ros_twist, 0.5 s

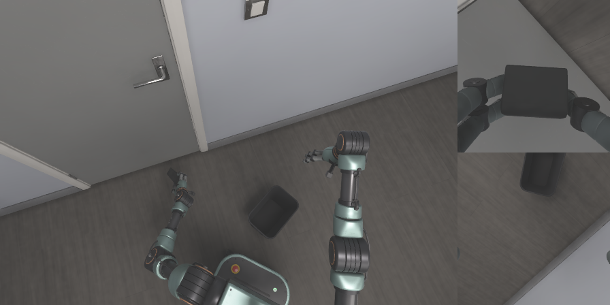R 622 7 955, 0 0 -100, 0 100 0, 126, tips 0 -75 146, 12 74 147, -12 74 147. L 424 612 391, 42 52 -74, -90 14 -41, 40, tips 0 29 144, 12 -28 146, -12 -28 146. Camera 201 199 1943, 30 14 -94, 44 -90 1

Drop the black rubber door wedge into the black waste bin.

right_twist: {linear: {x: 0.000, y: 0.000, z: 0.000}, angular: {x: 0.00, y: 0.00, z: 0.00}}
right_gripper: {position: 0.126}
right_thumb: {thumb_x: 0.000, thumb_y: 0.000, thumb_z: 0.000}
right_index: {index_x: 0.000, index_y: 0.000, index_z: 0.000}
right_middle: {middle_x: 0.000, middle_y: 0.000, middle_z: 0.000}
left_twist: {linear: {x: 0.049, y: -0.201, z: 0.019}, angular: {x: -0.58, y: -0.37, z: 0.01}}
left_gripper: {position: 0.025}
left_thumb: {thumb_x: 0.000, thumb_y: 0.000, thumb_z: 0.000}
left_index: {index_x: 0.000, index_y: 0.000, index_z: 0.000}
left_middle: {middle_x: 0.000, middle_y: 0.000, middle_z: 0.000}
